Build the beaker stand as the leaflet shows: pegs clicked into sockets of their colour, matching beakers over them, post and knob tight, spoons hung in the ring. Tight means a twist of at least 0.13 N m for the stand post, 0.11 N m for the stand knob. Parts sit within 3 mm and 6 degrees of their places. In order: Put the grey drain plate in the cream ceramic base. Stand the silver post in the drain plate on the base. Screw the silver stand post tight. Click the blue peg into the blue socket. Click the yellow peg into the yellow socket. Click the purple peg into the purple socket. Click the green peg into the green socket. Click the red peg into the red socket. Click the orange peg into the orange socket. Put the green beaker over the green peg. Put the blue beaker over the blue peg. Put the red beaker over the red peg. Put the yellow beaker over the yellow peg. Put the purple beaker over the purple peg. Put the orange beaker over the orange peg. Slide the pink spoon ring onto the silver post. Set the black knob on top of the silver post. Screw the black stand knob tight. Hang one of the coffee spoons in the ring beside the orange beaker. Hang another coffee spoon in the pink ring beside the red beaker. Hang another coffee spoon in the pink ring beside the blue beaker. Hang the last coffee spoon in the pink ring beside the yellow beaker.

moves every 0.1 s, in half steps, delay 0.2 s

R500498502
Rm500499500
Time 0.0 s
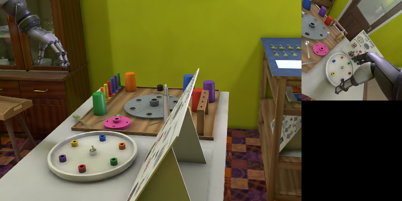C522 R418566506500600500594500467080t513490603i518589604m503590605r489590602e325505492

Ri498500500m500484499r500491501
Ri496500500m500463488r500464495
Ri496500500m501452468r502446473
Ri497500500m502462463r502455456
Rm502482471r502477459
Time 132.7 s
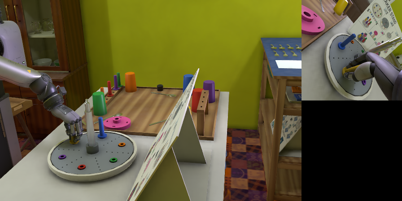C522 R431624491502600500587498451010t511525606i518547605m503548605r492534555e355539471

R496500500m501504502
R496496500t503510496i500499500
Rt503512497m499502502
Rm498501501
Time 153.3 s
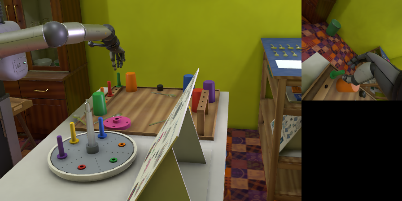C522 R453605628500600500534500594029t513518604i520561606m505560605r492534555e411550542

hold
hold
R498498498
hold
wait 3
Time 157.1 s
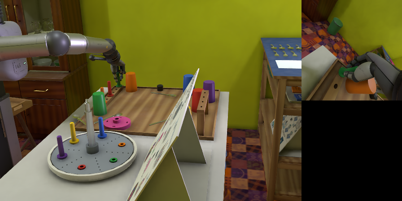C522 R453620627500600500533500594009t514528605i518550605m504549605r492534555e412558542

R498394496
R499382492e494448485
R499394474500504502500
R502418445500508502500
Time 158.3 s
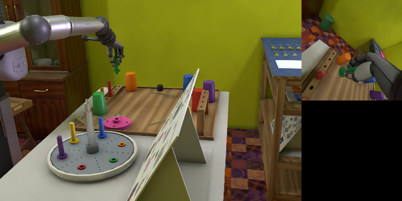C522 R455593595500600500548499588009t514528605i518550605m504549605r492534555e405541515

R512500366498520500500
R512500366498520500500
R512500366500520500500
R510500366500518500500e442516430
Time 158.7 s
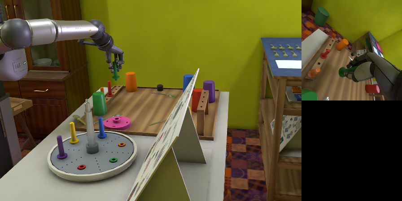C522 R457593572500600500558500581009t514528605i518550605m504549605r492534555e397541498

R510500366500518500500e443520436
R510502366498520500500e444518444
R512502366498520500500e444518450
R510502366498520500500e449518457
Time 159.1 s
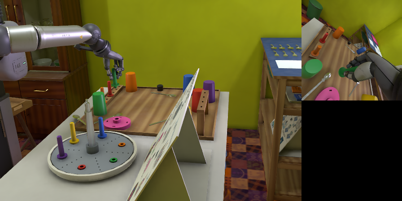C522 R459593549500600501567499575009t514528605i518550605m504549605r492534555e387543486

R510504366500520500500e454520463
R510504366500520500500e456516468
R512506366500520500500e463520474
R512504366498520500500
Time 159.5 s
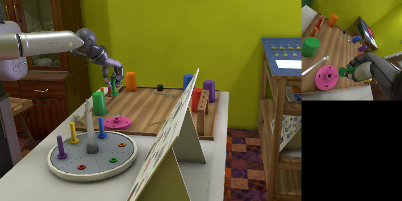C522 R460594526500600501575499566009t514528605i518550605m504549605r492534555e378546478

R510506366498520500500
R510506366498520500500
R510514368500520500500
R510524372500520500500
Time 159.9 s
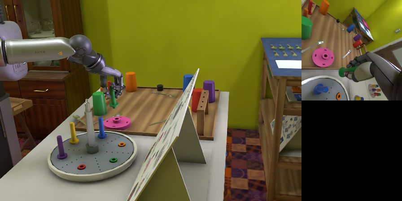C522 R462595503500600500582500557009t514528605i518550605m504549605r492534555e372549474

R509542380500520500500
R510558386498520500500
R509570394498520500500e514540502
R509574398498518500500
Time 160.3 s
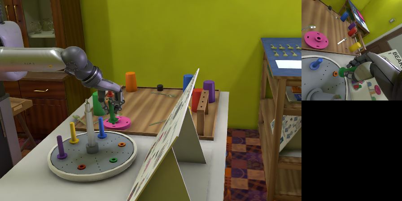C522 R464600481500600501588500547009t514528605i518550605m504549605r492534555e371552473

R507566415498516500500
R503550435498512500500
R502532460500508498500
hold
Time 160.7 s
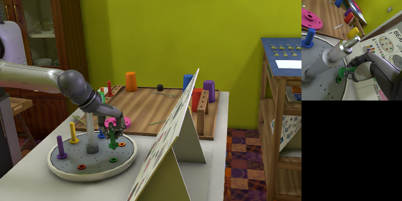C522 R465612465499600500592501538009t514528605i518550605m504549605r492534555e374558474

hold
R500498500498500500500
R498498502
hold
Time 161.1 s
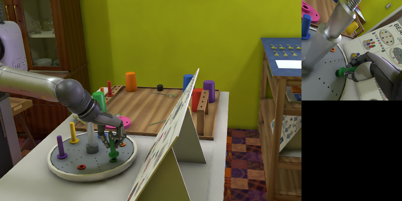C522 R465615461500600501593500536009t514528605i518550605m504549605r492534555e376561475

hold
R498500504496500504500
R501502506495500509500
R501504506495500509500
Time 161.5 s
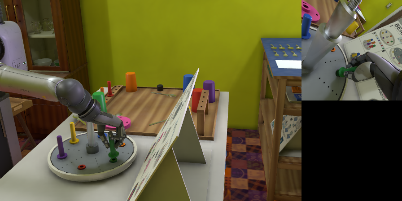C522 R465615461500600500593500536009t514528605i518550605m504549605r492534555e376561475

R500504504
R498506502
R498508500
R498510502
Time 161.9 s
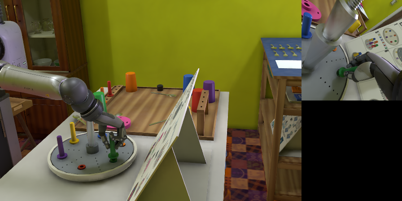C522 R465616461495600498593505536009t514528605i518550605m504549605r492534555e378560476

R498512502
hold
hold
hold
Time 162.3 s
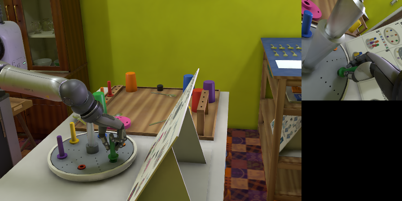C522 R465617461496600497593505536009t514528605i518550605m504549605r492534555e378561476

hold
R498514500502500498500
R498524500502500496500
R498532500503500494500
R498534502503500494500
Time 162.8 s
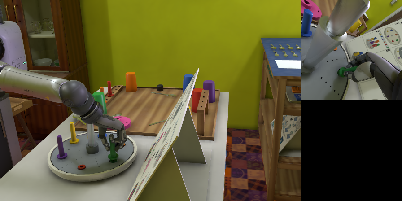C522 R465618461497600498593504536009t514528605i518550605m504549605r492534555e378561476

R498536502504500496500t498501500i499498500m499500500
R498538502i498496500m499501501
R498538502t499502500
R498540500t499504499i498496500m499502502
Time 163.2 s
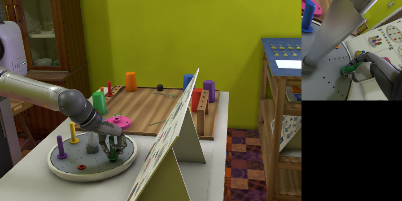C522 R465623461500600500594500535009t513527605i518550605m503548605r492534555e377563476

R500542500t500506499i499496499m500503502
R498538498t502509498m501502502
R498538498
R498536498
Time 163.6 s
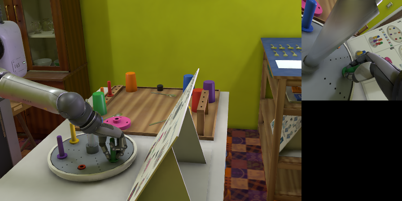C522 R465624462502600500594498535010t510525605i516548606m503549605r492534555e377565476

R498528498t502506498m501501499
R498518498t503509497
R498508498t504512496
R498502498t505516495i500499500
